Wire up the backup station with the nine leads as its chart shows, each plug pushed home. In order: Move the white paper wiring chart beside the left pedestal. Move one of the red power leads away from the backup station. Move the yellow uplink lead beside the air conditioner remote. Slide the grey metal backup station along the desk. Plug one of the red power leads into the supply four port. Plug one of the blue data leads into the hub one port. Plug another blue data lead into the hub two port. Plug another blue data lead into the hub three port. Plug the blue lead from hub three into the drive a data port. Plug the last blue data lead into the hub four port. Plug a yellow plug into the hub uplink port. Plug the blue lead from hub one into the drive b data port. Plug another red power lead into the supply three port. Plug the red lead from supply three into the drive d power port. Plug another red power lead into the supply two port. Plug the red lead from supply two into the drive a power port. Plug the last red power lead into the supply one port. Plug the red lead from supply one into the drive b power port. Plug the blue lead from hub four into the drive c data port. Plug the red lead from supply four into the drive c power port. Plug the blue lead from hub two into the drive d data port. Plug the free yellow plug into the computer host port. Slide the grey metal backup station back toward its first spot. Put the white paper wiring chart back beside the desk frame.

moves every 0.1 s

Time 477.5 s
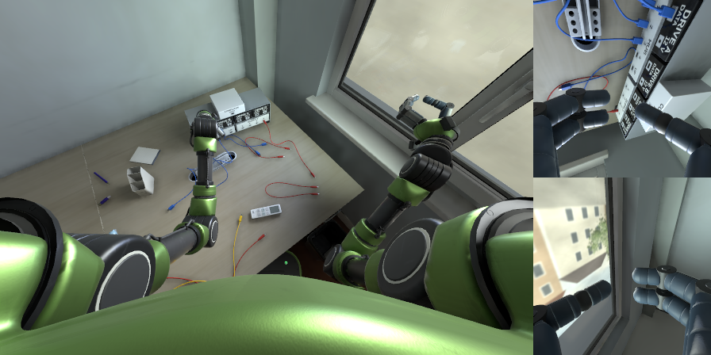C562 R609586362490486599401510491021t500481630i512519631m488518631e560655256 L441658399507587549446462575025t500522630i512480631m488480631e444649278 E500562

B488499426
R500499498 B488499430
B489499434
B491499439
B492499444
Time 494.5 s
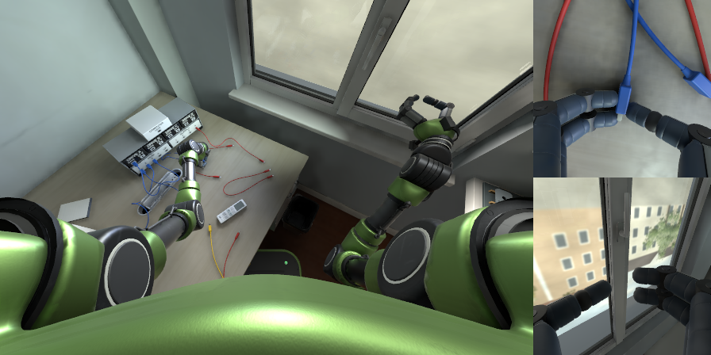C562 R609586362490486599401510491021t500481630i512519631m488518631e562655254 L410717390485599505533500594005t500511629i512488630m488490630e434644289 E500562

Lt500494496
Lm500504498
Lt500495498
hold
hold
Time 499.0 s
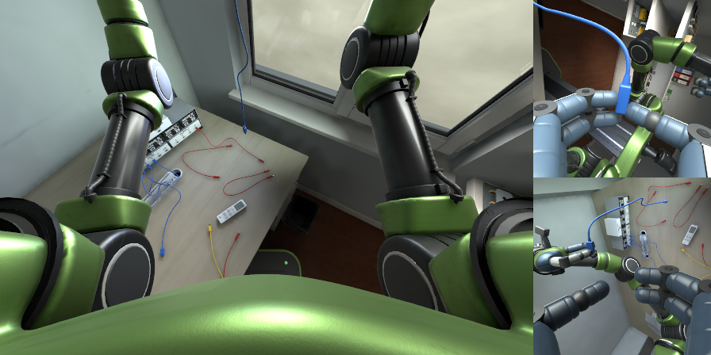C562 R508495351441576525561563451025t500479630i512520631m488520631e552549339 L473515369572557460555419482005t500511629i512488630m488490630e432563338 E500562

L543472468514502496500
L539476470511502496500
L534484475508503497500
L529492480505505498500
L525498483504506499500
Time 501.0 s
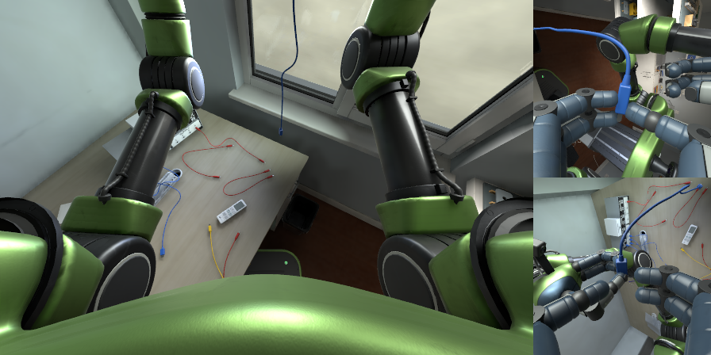C562 R509496351441576525561563451025t500479630i512520631m488520631e552549339 L500506351570562464547423458005t500511629i512488630m488490630e451562339 E500562

hold
hold
hold
R500499498 L500499498
hold
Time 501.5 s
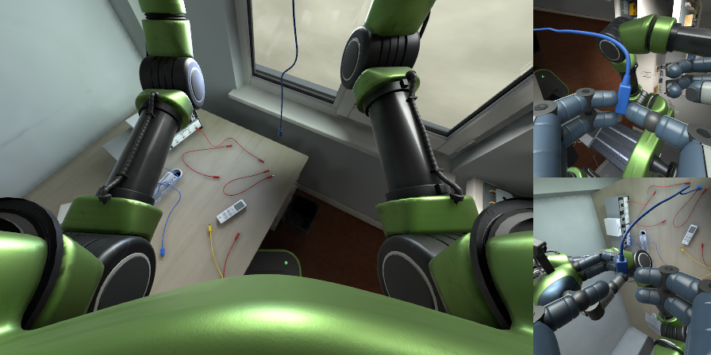C562 R509496351441576525561563451025t500479630i512520631m488520631e552549339 L500506350570562464547423458005t500511629i512488630m488490630e451562339 E500562

B500500502
B499498510
B498496523
B497493536
B496491548
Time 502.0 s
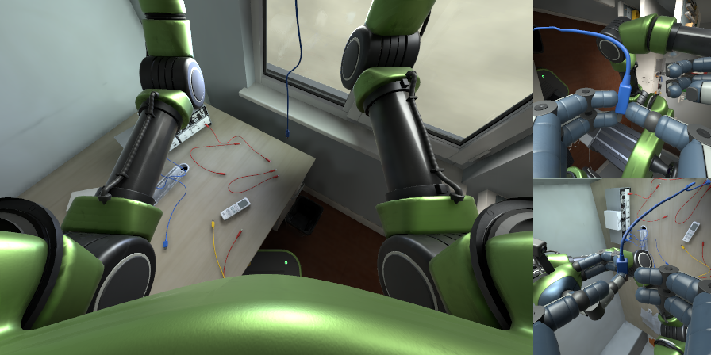C562 R509496351441576525561563451025t500479630i512520631m488520631e553549338 L500506350570562464547423458005t500511629i512488630m488490630e452562340 E500562

B495489557
B495488565
B495487570
B494487574
B494486575
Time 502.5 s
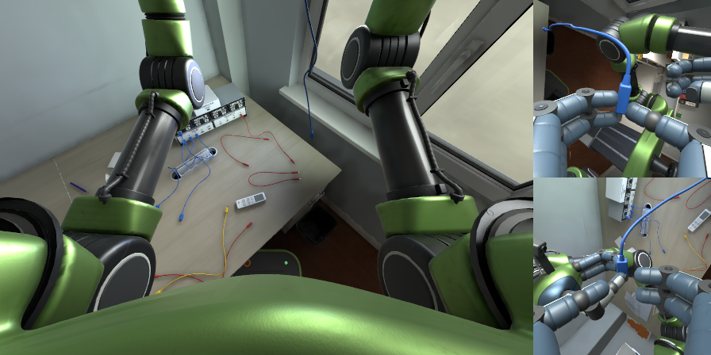C562 R509496351441576525561563451025t500479630i512520631m488520631e554549338 L500506350570562464547423458005t500511629i512488630m488490630e453562341 E500562

B495486573
B495487570
B495489564
B496490555
B496492545
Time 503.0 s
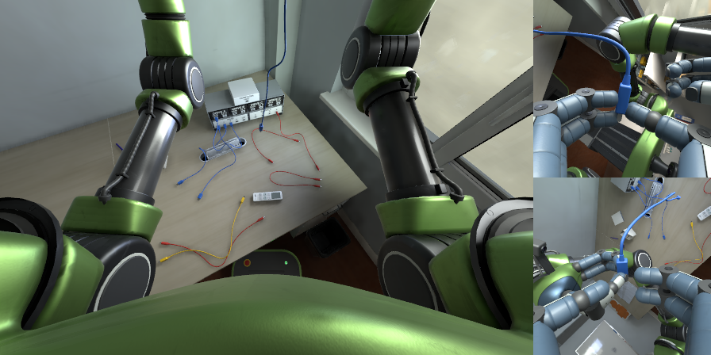C562 R509496351441576525561563451025t500479630i512520631m488520631e554549339 L500506350570562464547423458005t500511629i512488630m488490630e452562340 E500562

B497494534
B498496521
B500498510
B503500508
B508500517
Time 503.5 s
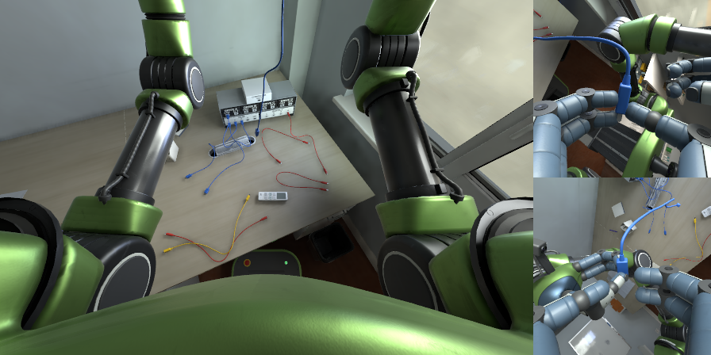C562 R509495351440576525560563452025t500479630i512520631m488520631e552549339 L500506351570562464548423458005t500511629i512488630m488490630e451562340 E500562

B514499531
B519498543
B523498553
B527499562
B530499568
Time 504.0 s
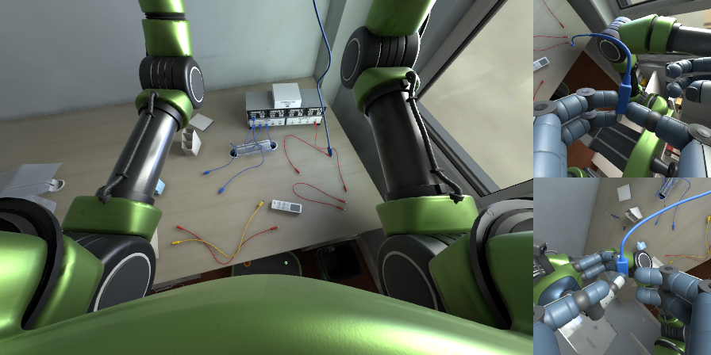C562 R509496352440576525560563451025t500479630i512520631m488520631e551549339 L500506351569562464548423458005t500511629i512488630m488490630e450562339 E500562

Lt500496498i500506496 B532499573
B533499575
B532499574
B531499571
B529499567
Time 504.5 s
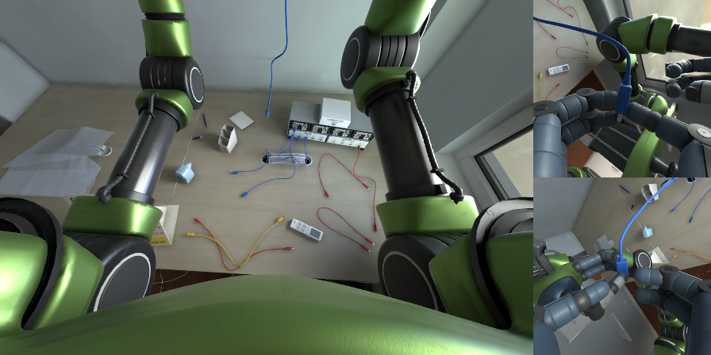C562 R509496351441576525561563451025t500479630i512520631m488520631e552549339 L500506350570562464547423458005t500511629i512489630m488490630e450562338 E500562

B526498559
B521498549
B516499539
B511499527
B506499513
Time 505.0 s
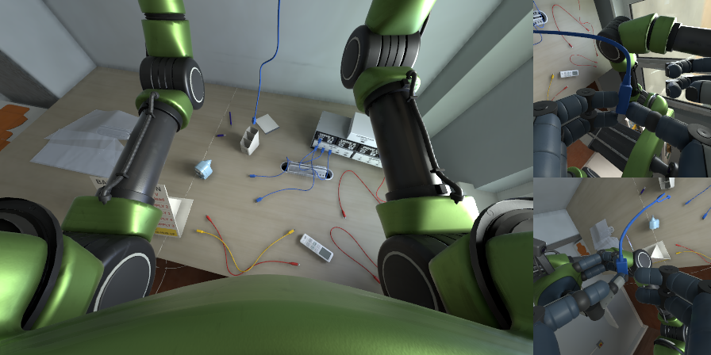C562 R509496350441577525561563451025t500479630i512520631m488520631e553548338 L500506350570562464547422458005t500511629i512489630m488490630e452562338 E500562

hold
hold
hold
hold
hold
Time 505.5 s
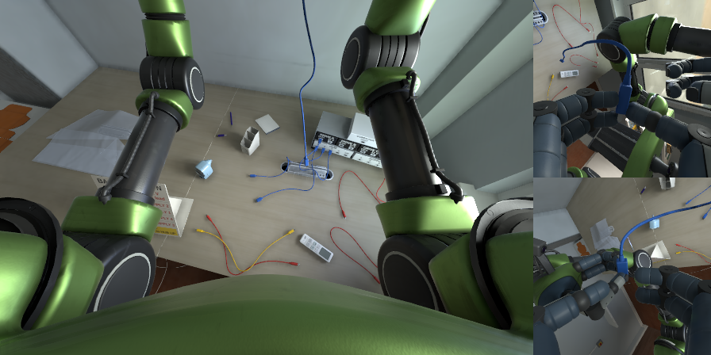C562 R509496351441576525561563452025t500479630i512520631m488520631e552549340 L500506350570562464547423458005t500511629i512489630m488490630e450562339 E500562

hold
hold
hold
hold
hold
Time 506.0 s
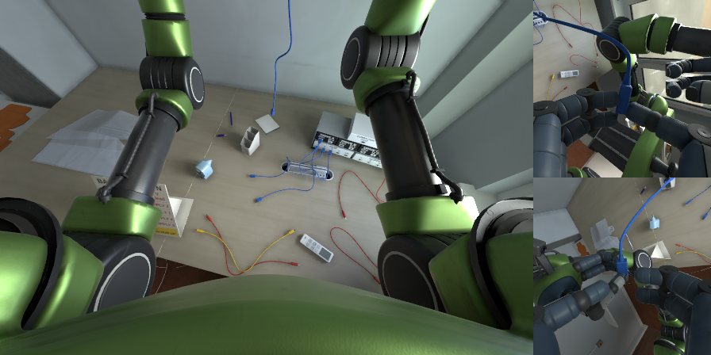C562 R509496351441576525561563451025t500479630i512520631m488520631e552549339 L500506350570562464547423458005t500511629i512489630m488490630e451562339 E500562

hold
hold
hold
hold
hold
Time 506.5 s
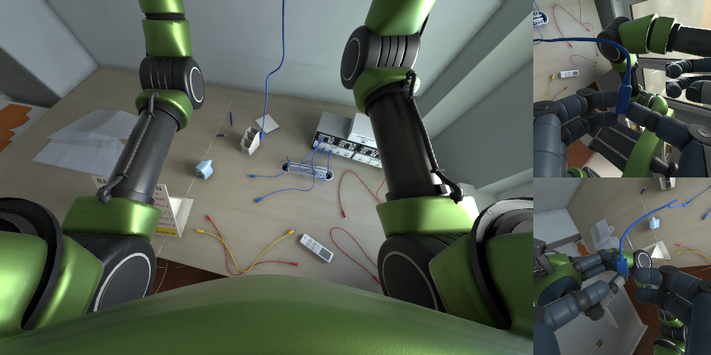C562 R509496351441576525561563451025t500479630i512520631m488520631e552549339 L500506350570562464547423458005t500511629i512489630m488490630e451562339 E500562

hold
hold
hold
hold
R493507500502501497500
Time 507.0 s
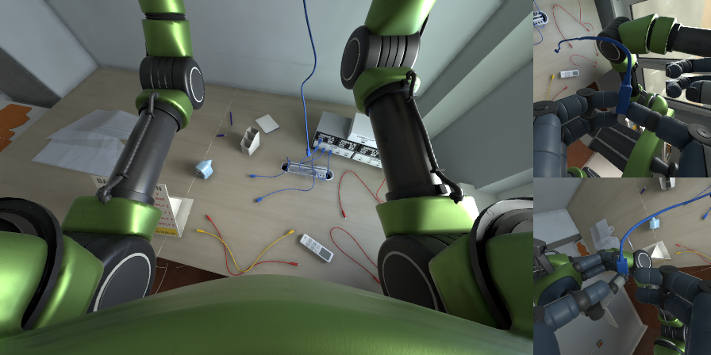C562 R508496351441576525561563451025t500479630i512520631m488520631e552549339 L500506350570562464547423458005t500511629i512489630m488490630e451562339 E500562

R487514502504502495500
R483518503505502494500
R484517503504502495500
R488514503
R491512502
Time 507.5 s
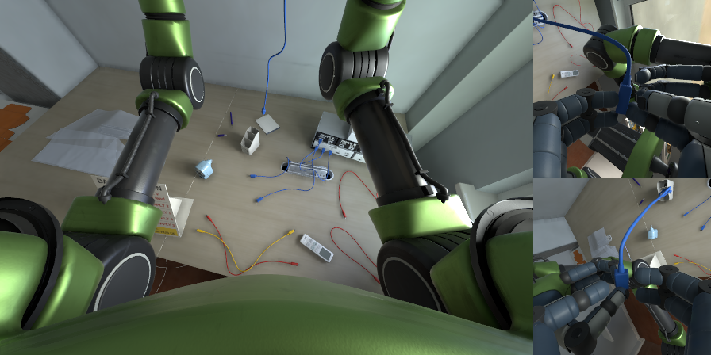C562 R502503353447579531564561453025t500479630i512520631m488520631e542554339 L500506350570562464547423458005t500511629i512489630m488490630e451562339 E500562

R495509502
R496507501
R498504500
hold
hold
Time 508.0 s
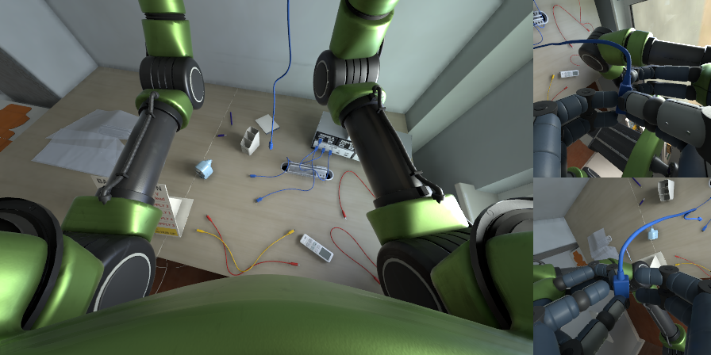C562 R501506354447579531564561453025t500479630i512520631m488520631e540557339 L500506350570562464547423458005t500511629i512489630m488490630e451562339 E500562

hold
hold
hold
Rt500504500i500496500m500496500
Rt500505500i500495500m500495500
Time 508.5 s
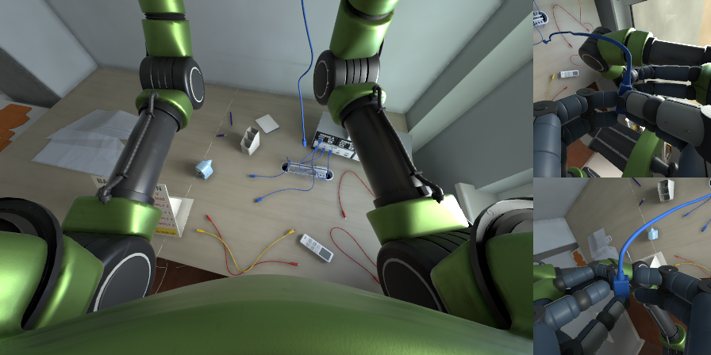C562 R501506354447579531564561453021t500480630i512519631m488519631e540557339 L500506350570562464547423458005t500511629i512489630m488490630e451562339 E500562

Rt500505500i500495500m500495500
Rt500505500i500495500m500495500 Li500505498
Rt500501500i500495500m500495500
Ri500495500m500495500
Rt500502499i500499499m500499499
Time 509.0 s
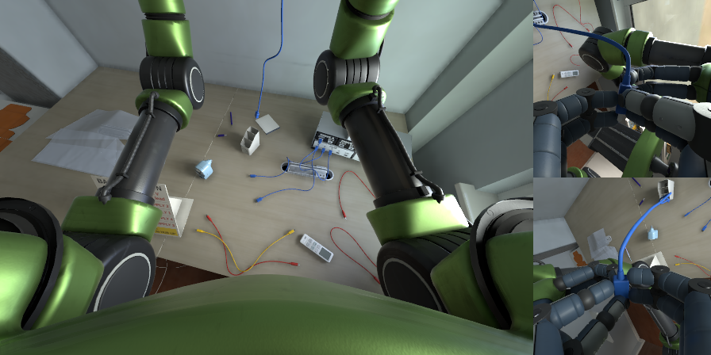C562 R501506354447579531564561453013t500483630i512513631m488513631e540557339 L500506350570562464547423458005t500511629i512489630m488490630e451562339 E500562

Rt500505497i500499498m500499498
Rt500508496i500497498m500497498
Ri500496498m500496498
hold
Ri500495498
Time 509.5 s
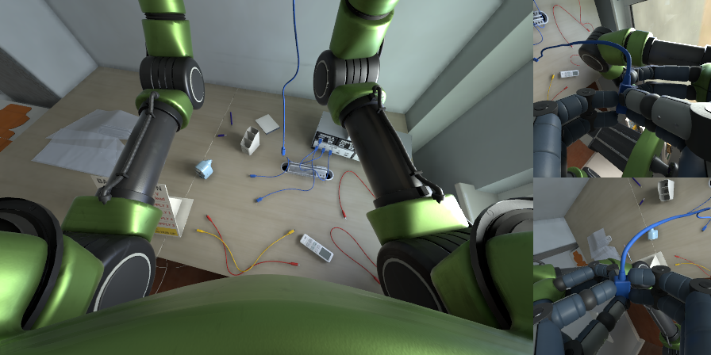C562 R501506354447579531564561453011t500486629i512514631m488513630e540557339 L500506350570562464547423458005t500511629i512489630m488490630e451562339 E500562

hold
Lt500494497
hold
hold
hold
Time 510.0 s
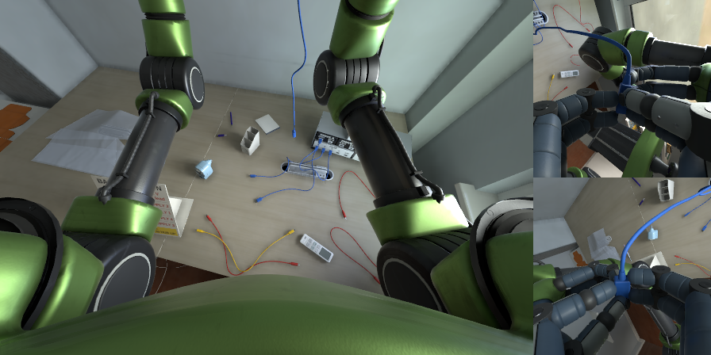C562 R501506354447579531564561453011t500486629i512514631m488513630e540557339 L500506350570562464547423458005t500511629i512489630m488490630e451562339 E500562

hold
R500499498
hold
hold
hold
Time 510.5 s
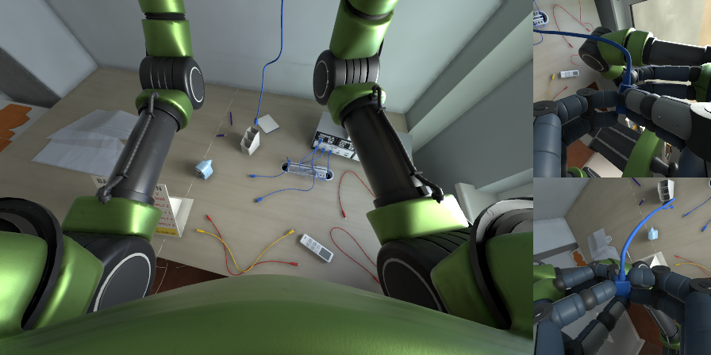C562 R501506354447579531564561453011t500486629i512514631m488513630e540557339 L500506350570562464547423458005t500511629i512489630m488490630e451562339 E500562

hold
hold
hold
hold
hold
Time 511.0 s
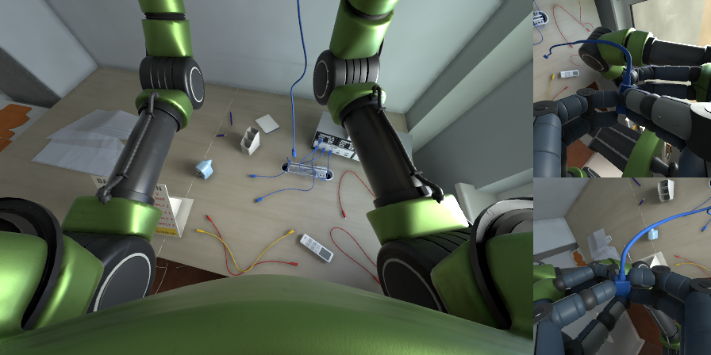C562 R501506354447579531564561453011t500486629i512514631m488513630e540557339 L500506350570562464547423458005t500511629i512489630m488490630e451562339 E500562

hold
hold
hold
hold
Rt500506497i500494497m500495498 Lt500495497i500504498m500503499
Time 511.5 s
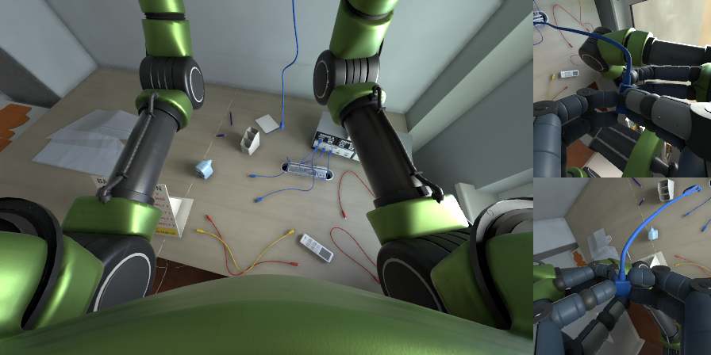C562 R501506354447579531564561453011t500486629i512514631m488513630e540557339 L500506350570562464547423458005t500511629i512489630m488490630e451562339 E500562

Rt500509495i500492495m500492496 Lt500498499i500502499m500501500
Rt500510494i500491495 Lt500501500i500499500m500499500
Lt500502500i500498500m500498500
Rm500492496 Lt500503500i500496500m500497500
Rt500509496 Lt500504500i500495500m500496500
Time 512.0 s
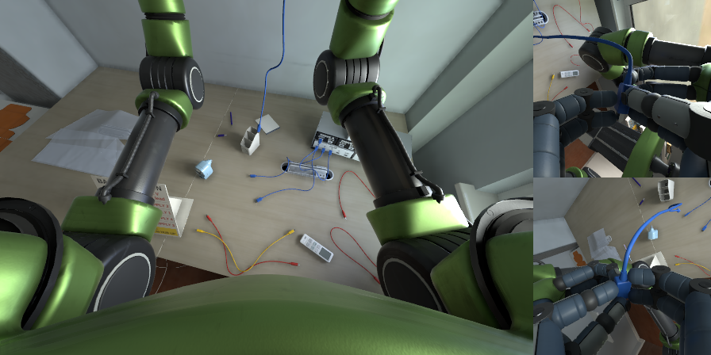C562 R501506354447579531564561453008t500488627i512514631m488513630e540557339 L500506350570562464547423458011t500515630i512486630m488487630e451562339 E500562

Lt500506499m500494500
Li500497500m500494500
Lm500496500
Lt500501500m500499500
Rt500507497i500490494m500491495 L499499499
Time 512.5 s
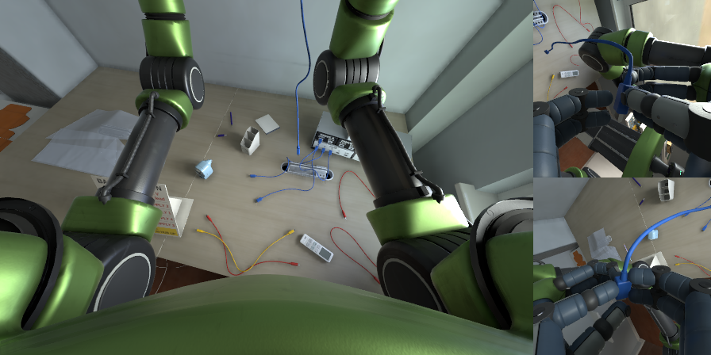C562 R501506354447579531564561453008t500488628i512514631m488513631e540557339 L500506350570562464547423458021t500520629i512483630m488482630e451562339 E500562

L493494502
L486488507t500499500
L479484511502499500500
L475486513506497500500
L474498513514494501500
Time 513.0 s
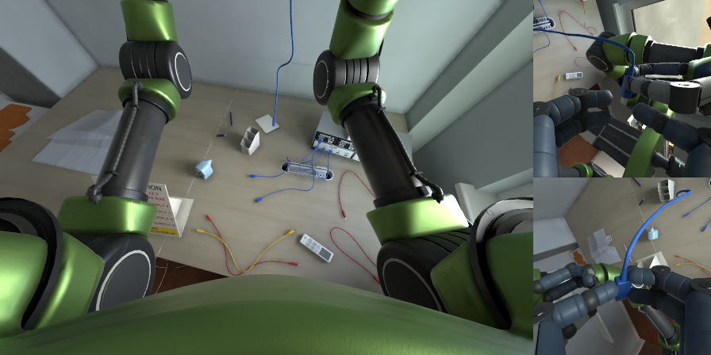C562 R501506354447579531564561453008t500488628i512514631m488513631e540557339 L492501355570564468548424456020t500519629i512482630m488482630e446555339 E500562

R500500498 L476512514522491502500
R503504496496499502500 L478527515530488503500
R506510494490499505500 L479536517535486503500
R510516492483498509500 L478541518538485504500
R513521491478497511500t500506497i500489493m500491494 L476543520539485504500
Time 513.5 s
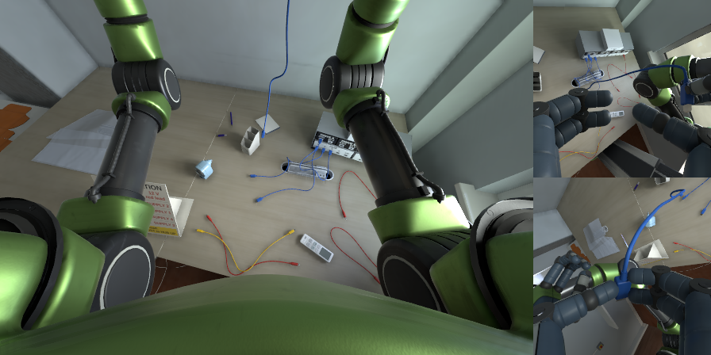C562 R503510352441578519560559446008t500488628i512514631m488513631e544561339 L482516365569571517562455436020t500519629i512482630m488482630e437563339 E500562

R515525489471496513500 L473542520540486505500
R516528488466496515500 L470541519540486505500
R518529485463495515500 L466540517540487506500
R520529483462495515500 L463540516540487506500
R522528480463495514500 L461539512540487508500
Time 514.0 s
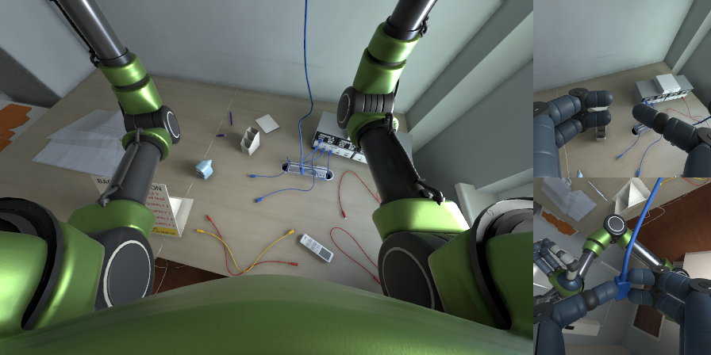C562 R509521346426564480554538425008t500488628i512514631m488512630e560578339 L468532374556551566577498436020t500519629i512482630m488482630e426589333 E500562

R523527479465495514500 L459537509539487509500
R524525477468496513500 L458535504539487511500
R525523476471496511500 L457534500538487512500
R524520475474497509500 L456533495537487514500
R523517476478498508500t500506498 L456532492536486517500
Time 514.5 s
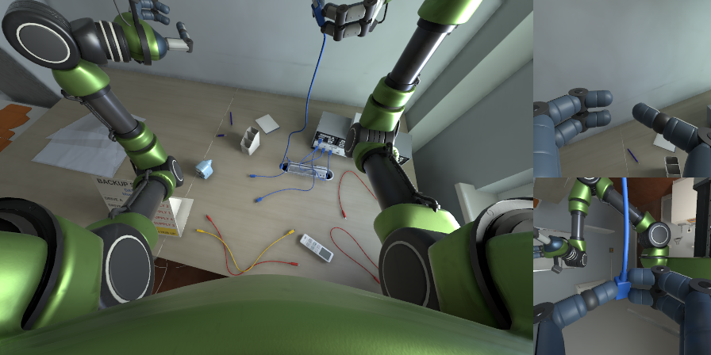C562 R521533335419529449554506416008t500488628i512513631m488512630e572600331 L446549377531504595583547471020t500519629i512482630m488482630e420620314 E500562

R521514478483499507500 L457530489534485520500
R519511480488500505500 L458529487533484523500
R516506482496502502500 L459528485530483526500
R514502485502504500500 L461528483527483528500
R511500487506504498500 L464528482523482531500
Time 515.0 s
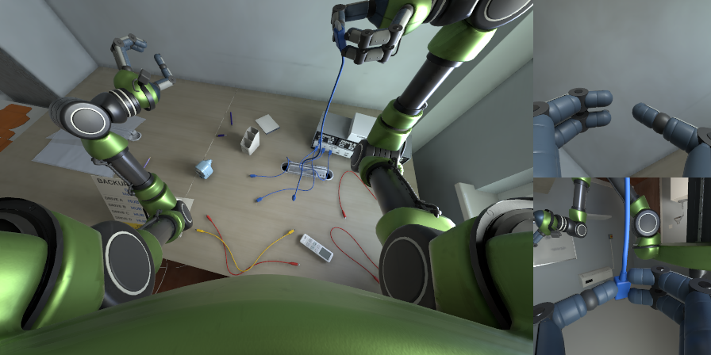C562 R528536327416519449551500414009t500487628i512513631m488512630e579610324 L426562371514466593559578520020t500519629i512482630m488482630e424643286 E500562

R509499488506504498500 L466528482520482533500
R508499490506504498500 L469528484517481535500
R507499491505504498500 L472528485514482537500
R505500494 L476527486511482538500
R503500496 L478526487508483539500
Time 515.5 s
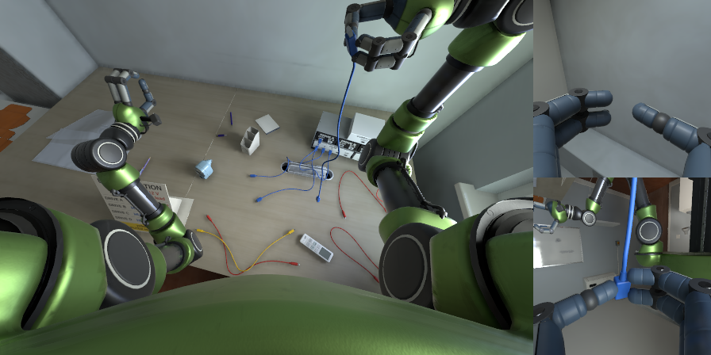C562 R531536324414525456547505412009t500487628i512513631m488512630e584608323 L413574364513452587500587548020t500519629i512482630m488482630e434653264 E500562

L480525489505483539500
R500499499 L480524491503483539500
L481522492501484539500
L482520493499484540500
L483516494498484540500
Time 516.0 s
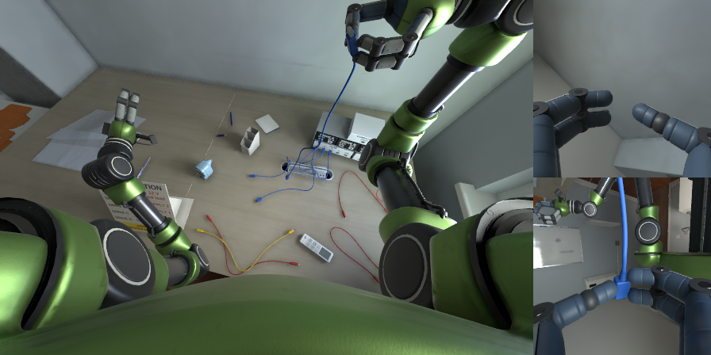C562 R531536324414525456547505412009t500487628i512513631m488512630e585608323 L405584361519459589443570544020t500519629i512482630m488482630e440655253 E500562

L482513495497484540500
L481509496496485539500
L481505497495485539500
L481501498495485537500
L481497498496485535500
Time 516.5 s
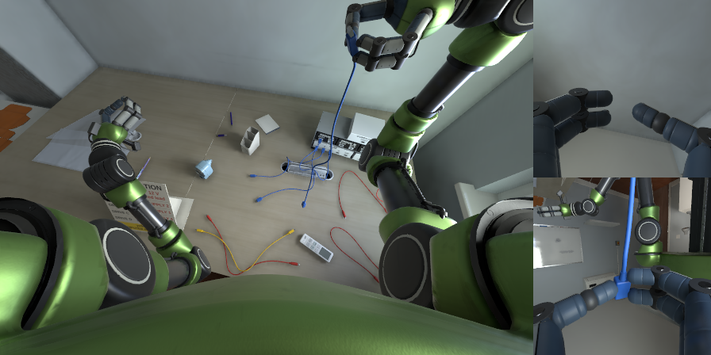C562 R531536324414525456547505412009t500487628i512513631m488512630e585608323 L397588360517477596405523522020t500519629i512482630m488482630e441655251 E500562

Rt500506499m500491494 L483494498496486531500
L485492497497488526500
L491494498498492516500
L495497498499496508500
L499499499500499502500
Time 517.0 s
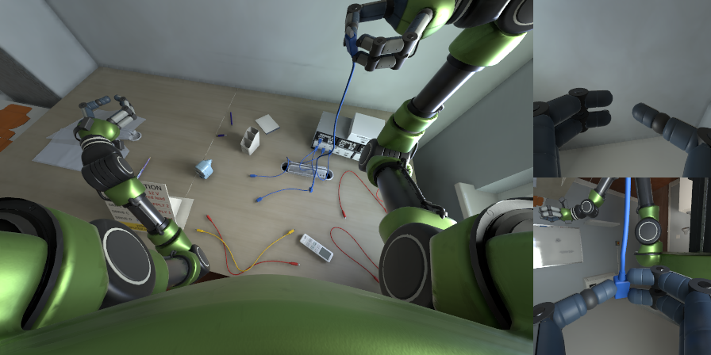C562 R531536324414525456547505412009t500486630i512513631m488512630e585608323 L391586360508487599401488507020t500519629i512482630m488482630e440655253 E500562

hold
hold
hold
hold
hold
